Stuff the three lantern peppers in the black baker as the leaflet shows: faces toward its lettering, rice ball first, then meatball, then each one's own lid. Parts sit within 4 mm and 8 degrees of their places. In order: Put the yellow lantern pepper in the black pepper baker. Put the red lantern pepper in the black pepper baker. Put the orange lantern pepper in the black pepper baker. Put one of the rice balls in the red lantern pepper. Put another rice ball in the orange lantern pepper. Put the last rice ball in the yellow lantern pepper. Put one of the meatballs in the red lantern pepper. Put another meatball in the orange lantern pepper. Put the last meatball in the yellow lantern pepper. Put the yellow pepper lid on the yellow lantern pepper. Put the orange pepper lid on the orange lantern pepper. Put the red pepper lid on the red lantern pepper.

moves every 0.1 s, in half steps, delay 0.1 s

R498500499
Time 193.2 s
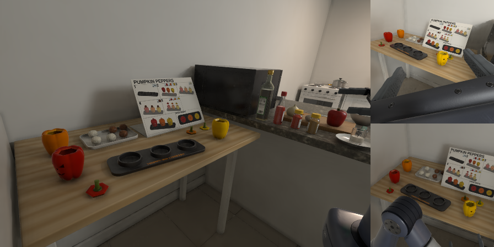C519 R641528406407507537532462587110e649464344

R492496485
R485490460
R478488441
R475490432
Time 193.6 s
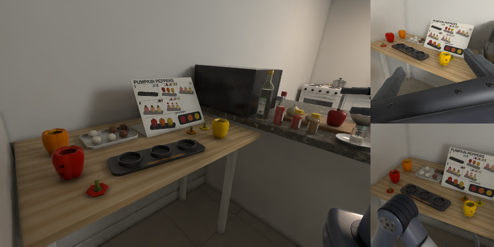C519 R639526400407507537532462587110e647463341

R475500436
R480512450
R486514469
hold
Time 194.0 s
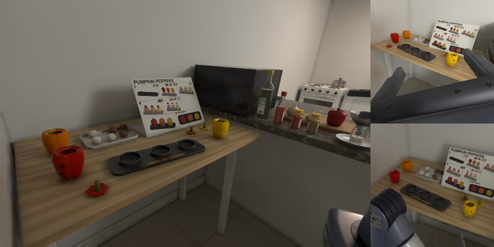C519 R634527388408507538532462587110e643459334

R499500498
hold
hold
B503500500
B512499500
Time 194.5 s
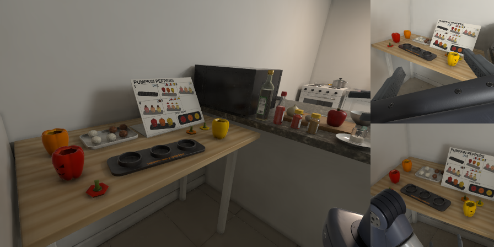C519 R634528387407507537532462587110e643459333

B525497500
B536496500
B546495500
B554494500
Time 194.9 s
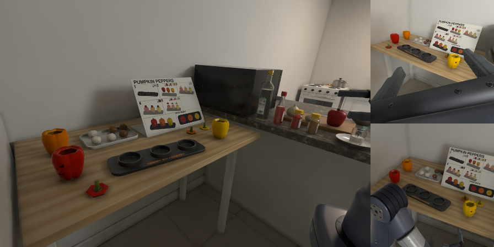C519 R625528391407507537532462587110e634459338

B559494499
B563494499
B563494500
B561493500
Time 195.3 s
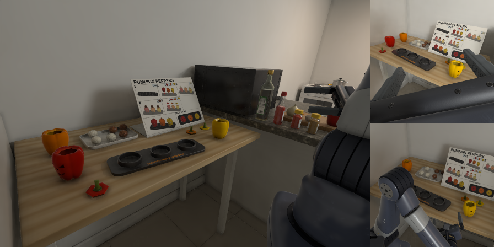C519 R602528403407507537532462587110e611459349

B556494500
B551495500
B543496500
B532496500
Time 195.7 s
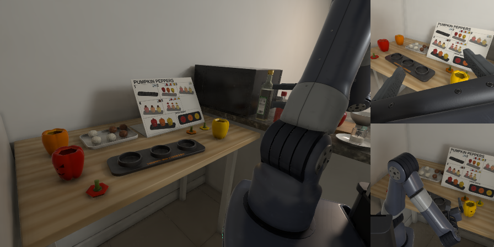C519 R579528414407507537532462587110e588459361

R502500499 B521497500
hold
hold
hold
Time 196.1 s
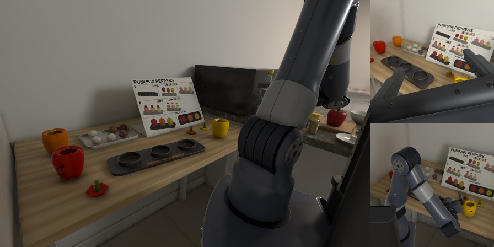C519 R570528419407507537532462587110e580459365

hold
hold
R492510514483496493500
R486520527467492486500
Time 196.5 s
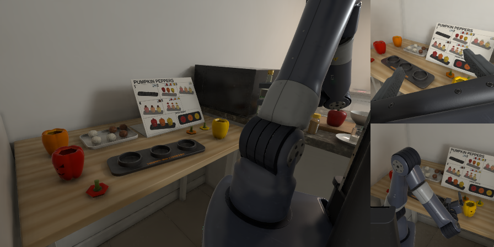C519 R571528418407507537532462587110e580459365

R480528538456492480500
R476532543451496475500
R475536549449498468500
R476538553448502463500
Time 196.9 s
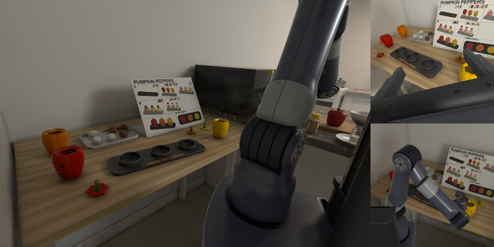C519 R567534426408530527524487596110e575459368

R476542558452508458500
R477544562458512454500
R475546568465518450500
R476548572474524448500
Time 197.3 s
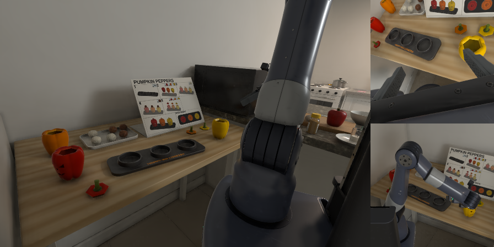C519 R562543439424564513528515595110e569458372

R475548574486530450500
R477546570497532455500
R479546561505530464500
R483544549511526472500
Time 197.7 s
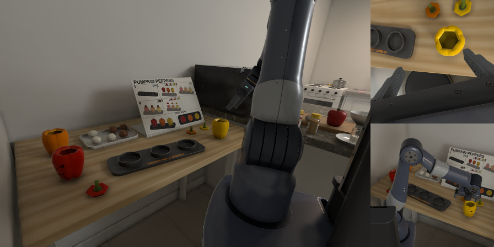C519 R557553455455588515552512584110e562459376

R490526526509514484500
hold
R502500499502502499500
R501500498
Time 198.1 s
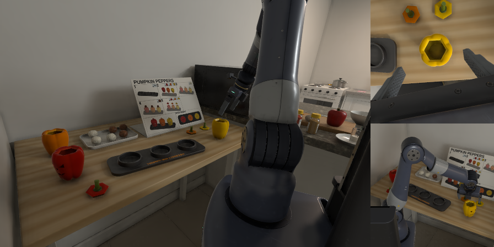C519 R555559462469592524562500578110e559459378

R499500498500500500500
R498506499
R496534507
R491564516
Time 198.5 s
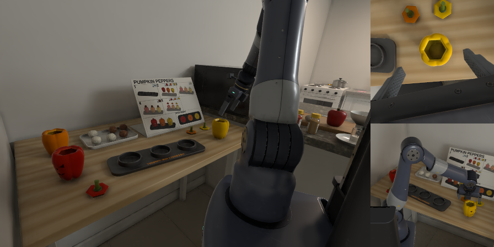C519 R555560462470592525563500578110e559459378

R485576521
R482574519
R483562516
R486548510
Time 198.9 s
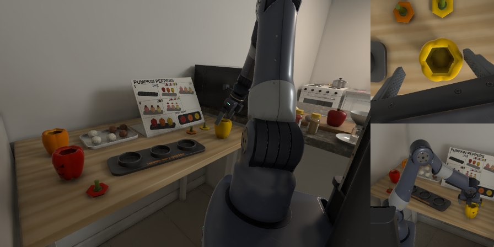C519 R552575466470592524563500578110e559464389

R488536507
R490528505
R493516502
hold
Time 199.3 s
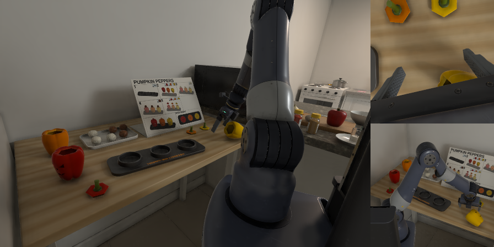C519 R549584468470592525563500578110e559468396

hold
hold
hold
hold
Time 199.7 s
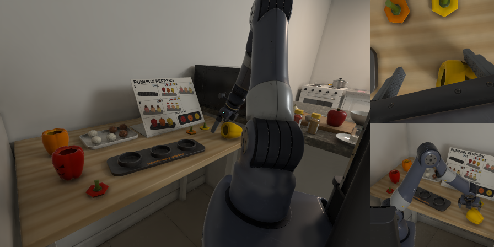C519 R549584468470592525563500578110e559468396

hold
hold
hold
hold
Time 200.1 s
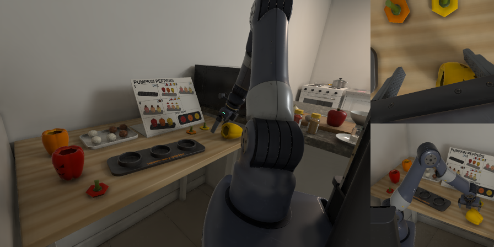C519 R549584468470592525563500578110e559468396

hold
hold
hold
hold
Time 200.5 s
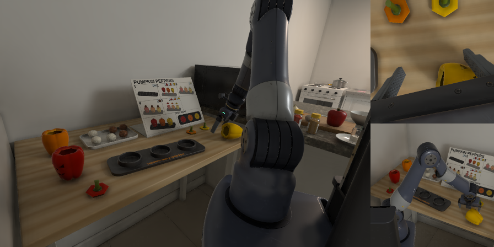C519 R549584468470592525563500578110e559468396

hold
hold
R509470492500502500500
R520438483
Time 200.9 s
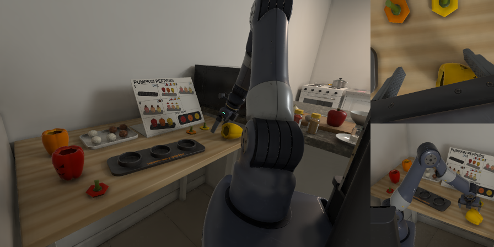C519 R549584468470592525563500578110e559468396

R526422477500502500500
R526422477
R518442482
R511464491500498500500
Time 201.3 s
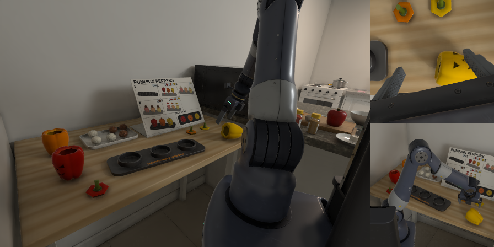C519 R554569464470592525564500577110e560462384

R503484497
hold
hold
hold
hold
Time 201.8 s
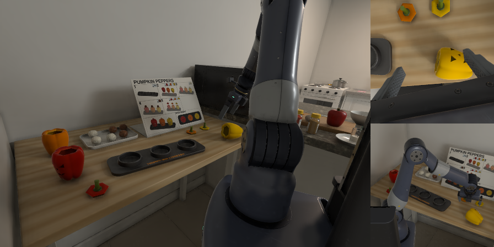C519 R556564463470592525563500578110e560460381

R508504502492490485500
R517510505484480470500
R520516504480472463500
R522520503479468458500
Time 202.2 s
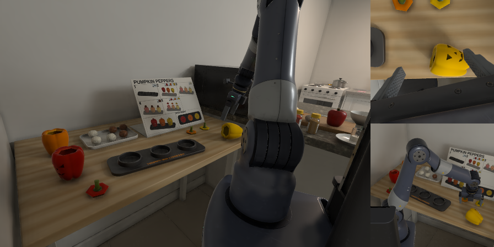C519 R558566464481597515555498584110e559462384

R522524503481466452500
R520526502482464449500
R518526503487462448500
R516526503490458449500
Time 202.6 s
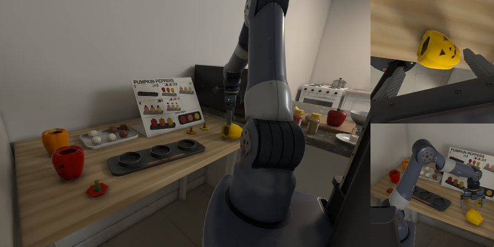C519 R563571464516599500529496596110e554466392

R516524503494456450500
R513524504496456453500
R511522505499456454500
R509520505502456459500
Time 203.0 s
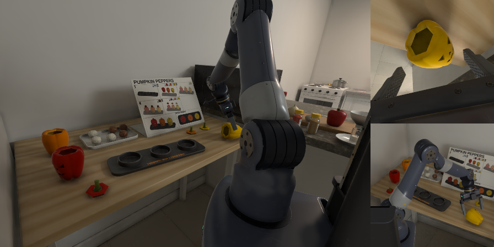C519 R566577466550587506494496600110e546470398

R507518504502458465500
R505518506503464470500
R503524503504474480500
R502532501503484489500
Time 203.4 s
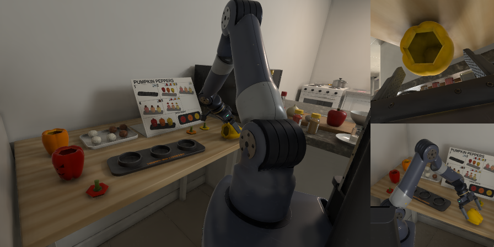C519 R567581467565572525465499594110e541472400

R502536501502492494500
R500532500
R501518498
R501506498
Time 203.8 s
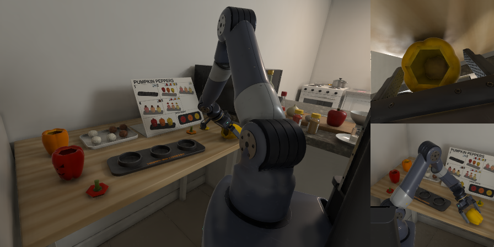C519 R567588467566569529460500592110e539476405

hold
hold
R501498498500500500463
hold
hold
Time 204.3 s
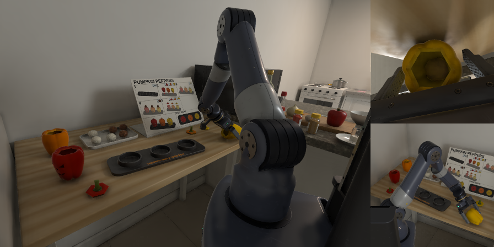C519 R567589467566569529460500592102e539476405

hold
hold
hold
R500486500
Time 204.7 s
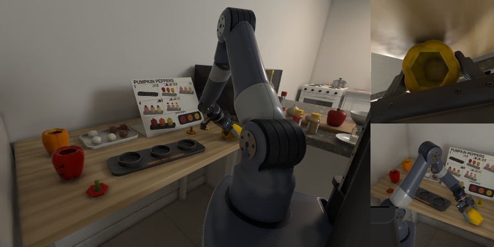C519 R567589467566569529460500592081e539476405

R500462500499498502500
R494452498498486506500
R489462497495470509492
R481476494492456512500
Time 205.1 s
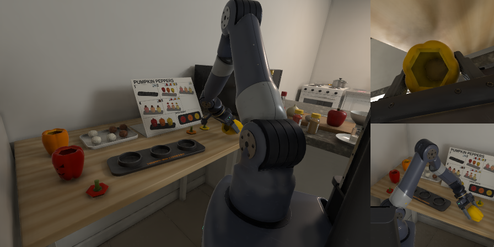C519 R566581467562571533453500588080e540472400

R471480491490448514500
R464482487487444515500
R461486484483440514500
R466490481482442511500
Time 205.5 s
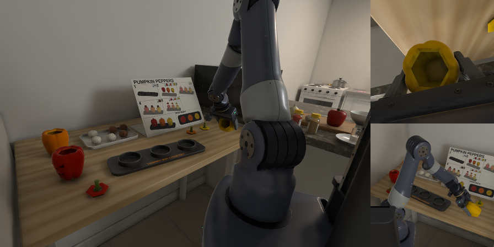C519 R560578465537580546422500563080e545464388

R467490484484448510500
R469492484486452506500
R472492483484452504500
R472494483484452504500
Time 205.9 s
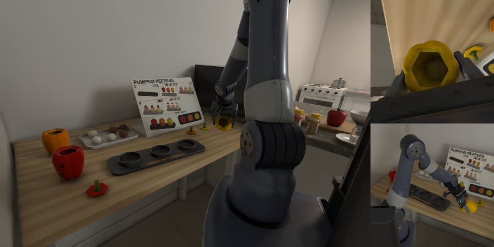C519 R553576462514588546404501528079e549460381

R470494482484450504500
R467494479481444501500
R466492475480438498500
R466492473480438496500
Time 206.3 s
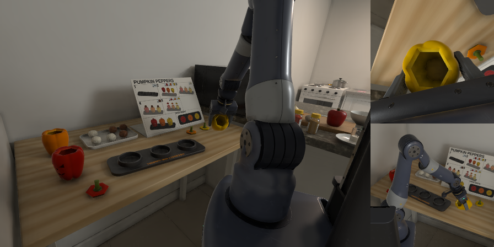C519 R546575457496594535401500488079e551459378

R466494473481438492500
R466494473480436490500
R470494474481436488500
R472494475483438487500
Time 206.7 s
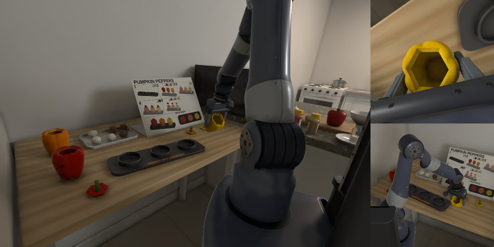C519 R539573452489598517417501444079e550459379

R473496473486436485504
R472494475488438484500
R474494475489438482500
R475494478491438481500
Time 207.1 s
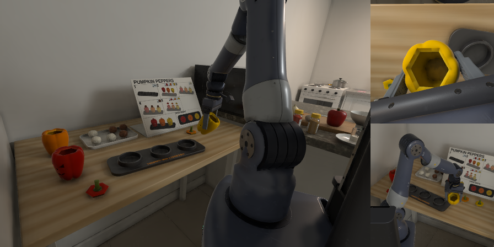C519 R533572446497600502453500412080e547460380

R475494480496438480500
R477494480498440480500
R477494480500440479500
R476492482502438480500
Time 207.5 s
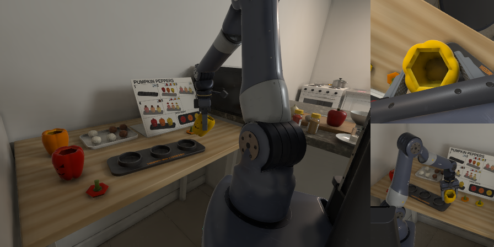C519 R527571442513599500499500400080e542460379

R476492482504438480500
R476494484506438481500
R473496486508438481500
R473496486512438483500
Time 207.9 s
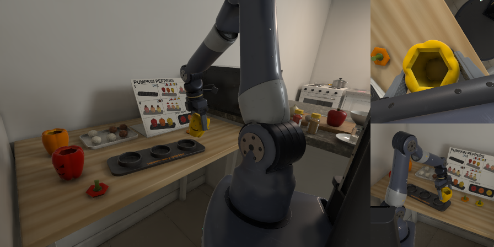C519 R522570438525596513546500411080e538459375

R472494487513440485500
R471496487515438486500
R471498487516438488500
R472500489515444492500
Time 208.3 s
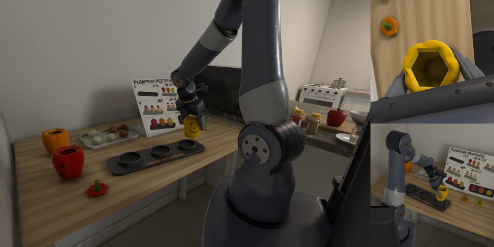C519 R515570436525590535581500442080e537457368

R474502490514450494500
R477508493514454494500
R485510495513464498500
R492506498506482500500
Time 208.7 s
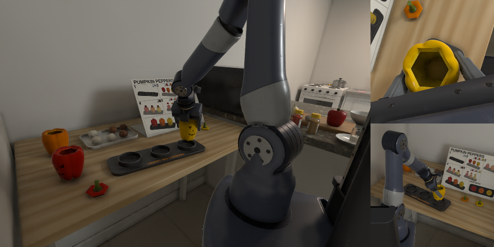C519 R509571434513584552597500476080e538456363

hold
R500500500500500500500
hold
hold
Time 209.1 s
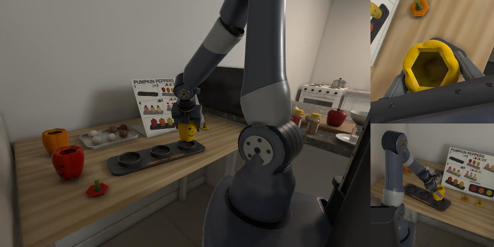C519 R509572434511583554598500481080e538456363

hold
hold
R502500501
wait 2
R501516504
R500532508
R500534506
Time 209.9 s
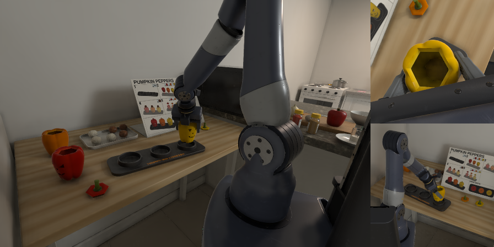C519 R509574435511583554598500480080e537456364

R499526502
R500520500
R500516500
hold
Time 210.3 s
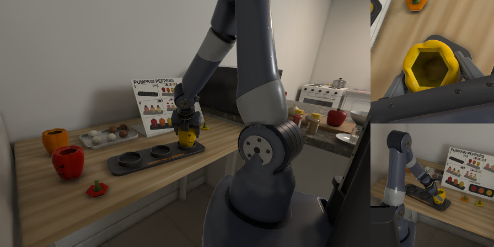C519 R509580435511583554598500480080e532459370

hold
R502502501500500500500
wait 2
R502504501500500500530
hold
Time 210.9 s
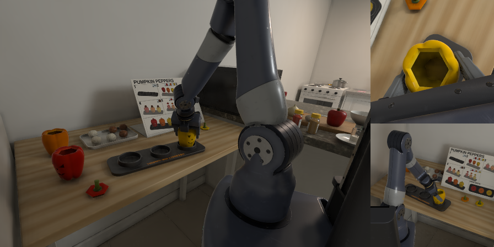C519 R509580435511583554598500481080e531459370

hold
hold
hold
hold
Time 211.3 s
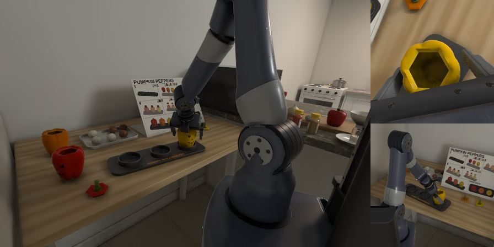C519 R509581435511583554598500481110e531459371

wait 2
R499462502
R496426499
R482414484498494499500
R462420468496486499500
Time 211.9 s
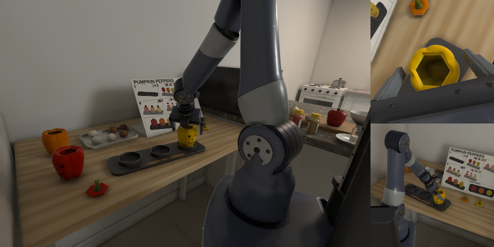C519 R508573435511583555598500480110e536457365

R437440452496476501500
R422464441496470501500
R413482436496468501500
R412492433494468500500
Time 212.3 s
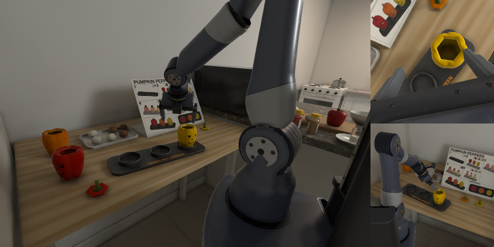C519 R496560426502585553600500497110e544454354

R412500432494468498500
R410502431496468499500
R412504432496470501500
R412504432494470500500
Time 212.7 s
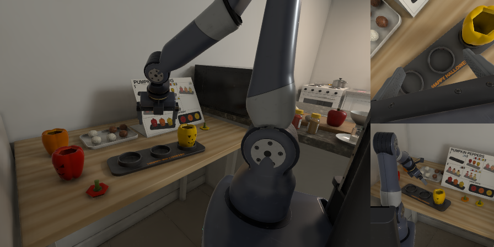C519 R476559411491586550598499520110e540454352

R412504432494470498500
R411502429494472498500
R413502430496472499500
R414504432496474499500
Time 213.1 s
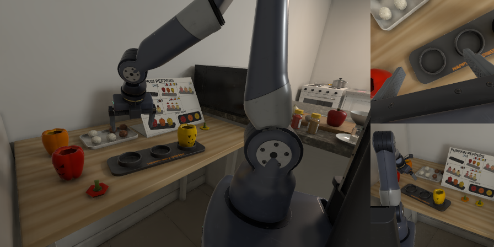C519 R457559396482588544591498541110e533456352

R414504432496476499500
R414506432494478498500
R412508433494480498500
R416512439496482499500
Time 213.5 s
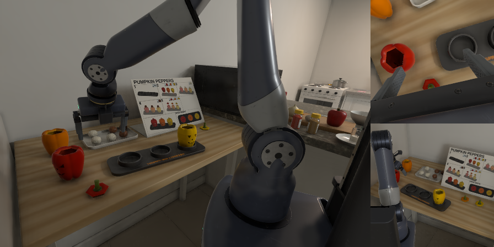C519 R438560380476590537582498557110e521459350

R427520451498484499500
R443524468498490499500
R469516484
hold
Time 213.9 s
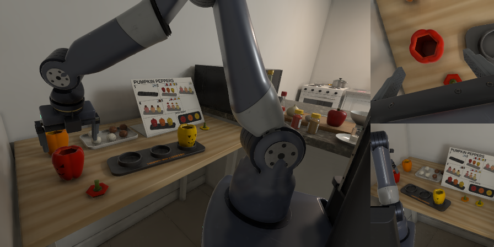C519 R422564370474591533575498566110e509465347

hold
hold
hold
hold
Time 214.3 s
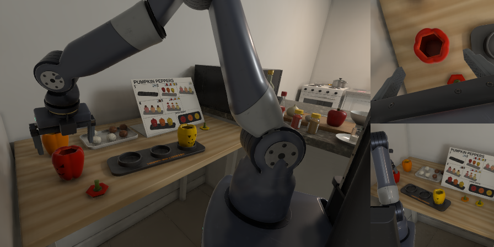C519 R420564369473591532575498566110e508465347

R501498502
R503498503
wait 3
R491524516
R479550529
